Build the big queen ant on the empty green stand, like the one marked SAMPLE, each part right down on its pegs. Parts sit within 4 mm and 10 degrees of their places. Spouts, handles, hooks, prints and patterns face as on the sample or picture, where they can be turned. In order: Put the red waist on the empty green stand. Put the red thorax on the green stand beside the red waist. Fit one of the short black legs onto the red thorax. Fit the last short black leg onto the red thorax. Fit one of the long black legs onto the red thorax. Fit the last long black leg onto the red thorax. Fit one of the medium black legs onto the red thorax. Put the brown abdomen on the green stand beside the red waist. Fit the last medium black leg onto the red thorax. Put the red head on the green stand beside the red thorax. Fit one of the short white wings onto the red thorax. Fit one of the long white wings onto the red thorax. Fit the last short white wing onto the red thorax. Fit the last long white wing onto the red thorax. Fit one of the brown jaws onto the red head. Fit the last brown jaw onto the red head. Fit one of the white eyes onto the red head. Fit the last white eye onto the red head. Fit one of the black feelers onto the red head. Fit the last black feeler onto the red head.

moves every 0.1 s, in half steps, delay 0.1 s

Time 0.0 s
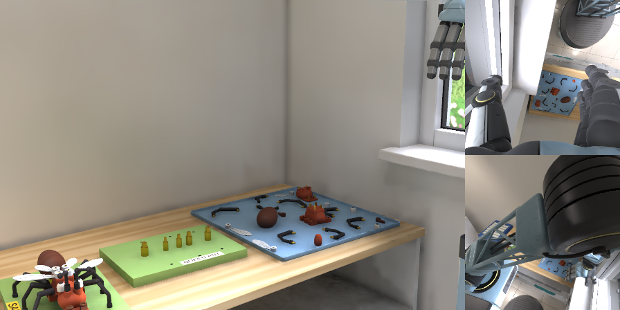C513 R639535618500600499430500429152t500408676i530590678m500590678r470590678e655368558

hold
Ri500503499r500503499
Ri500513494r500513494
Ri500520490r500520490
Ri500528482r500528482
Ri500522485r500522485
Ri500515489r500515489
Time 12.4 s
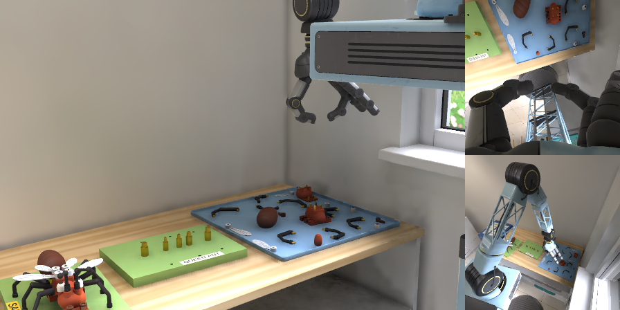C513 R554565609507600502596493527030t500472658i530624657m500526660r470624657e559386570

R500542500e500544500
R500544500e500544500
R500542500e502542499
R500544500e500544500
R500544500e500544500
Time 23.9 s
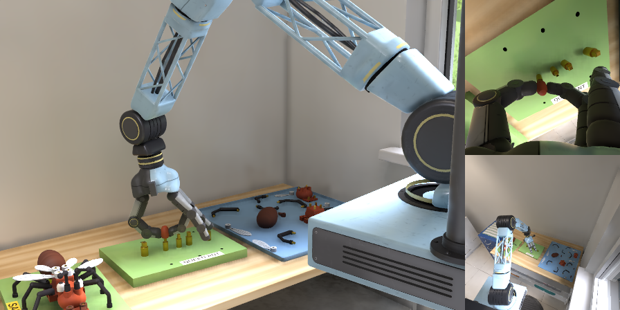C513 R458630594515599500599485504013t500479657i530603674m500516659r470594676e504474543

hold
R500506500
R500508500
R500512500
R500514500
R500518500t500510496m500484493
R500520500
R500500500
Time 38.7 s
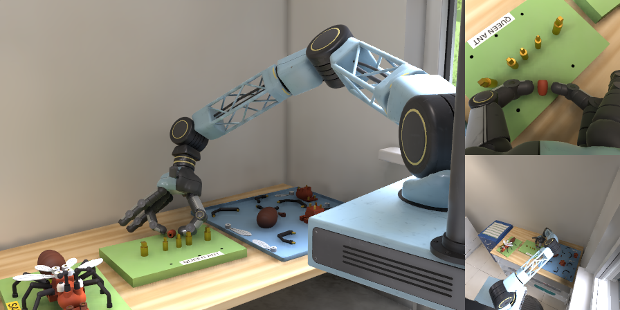C513 R459637615483579441403497523030t500472657i530624657m500525660r470625657e563528611

R500500500490500503500
hold
hold
hold
hold
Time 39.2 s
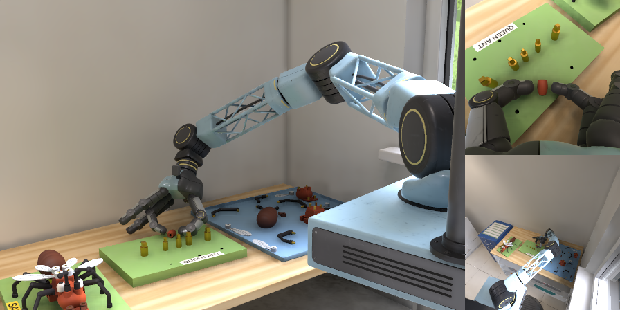C513 R459637615482572433403497523030t500472657i530624657m500526660r470625657e563536612

R498502501
R497506500
R497506500
hold
R498502501
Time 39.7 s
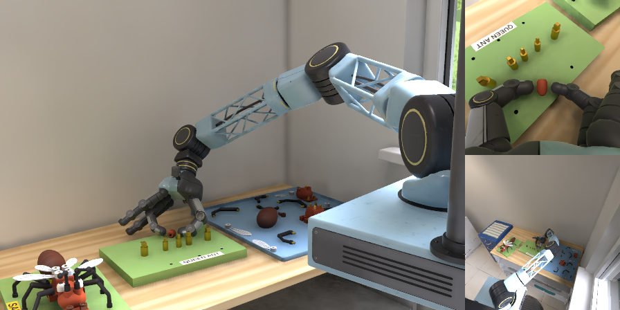C513 R459637615482572433403497523030t500472657i530624657m500526660r470625657e562536612

Rt500502501m500498500
Rt500505500m500495500
hold
Rt500504500m500495500
Rm500495500
Rt500502500m500495500
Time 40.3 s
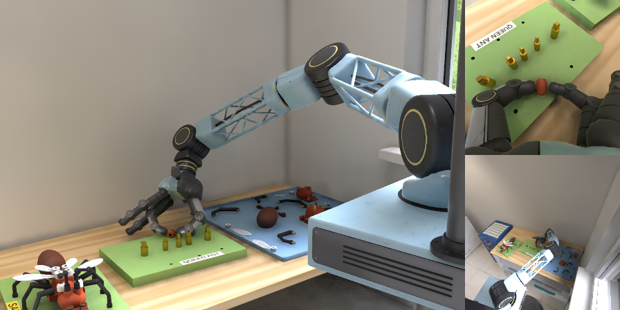C513 R459637615482572433403497523022t500476657i530624657m500521660r470625657e562536612

R500502500500500500500t500503500m500495500
Rt500503500m500495500
Rt500499500m500499499
R499502498t500501499i500498502m500496497r500498502
Rt500504498i500493506m500492495r500494505
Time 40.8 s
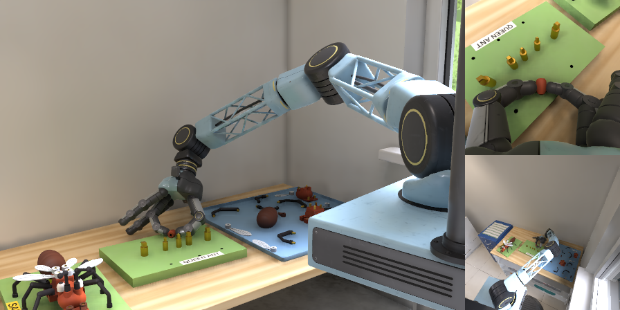C513 R459637615482572433403498523015t500478658i530624657m500516661r470625657e562536612

Rt500506498m500490495r500491508
Ri500492506m500492496r500492507
Rt500507498i500492506m500491497r500492506
Ri500492506r500492506
Ri500492505m500491496r500494505
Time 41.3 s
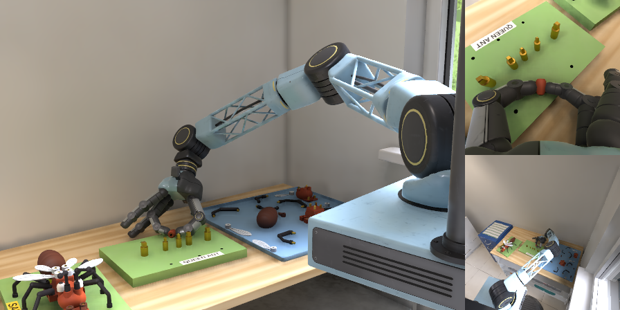C513 R459637615482572433403497523013t500478657i530615664m500514659r470615665e562536612

Ri500492505m500490495
R499498498i500492505r500499500
R500472500i500492505r500497502
R500444500i500492505m500492496r500495503
R502422499502504493500t500505498i500493503m500493497r500494503e508444494
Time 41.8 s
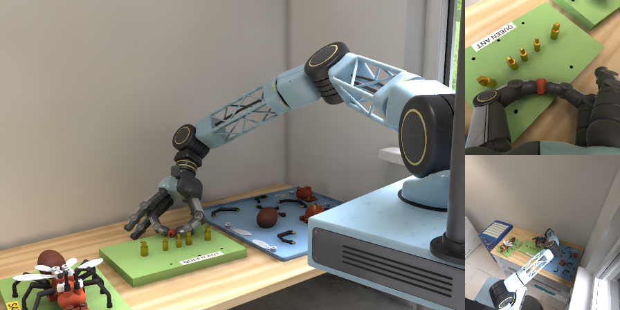C513 R459636615482572433403498523013t500479658i530603672m500514660r470608670e562535612

R500424493505506484500t500503499i500496502m500496499r500498501e496436488
R498440487512510469500m500495498r500499500
R496462481516516458500t500504498i500499500m500494497r500497501
R495478476520520450500m500493496
R496486478522520449500t500505497i500498500m500492495r500495502
